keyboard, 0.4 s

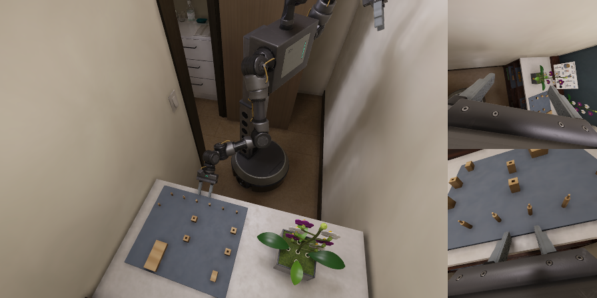R -174 1076 506, -23 65 -73, -95 0 30, 49. L 530 364 800, 17 77 -62, -58 -43 -69, 110. Base. Camera 1096, -5 80 60, 100 6 0

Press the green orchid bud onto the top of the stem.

R> a10 r1 s29
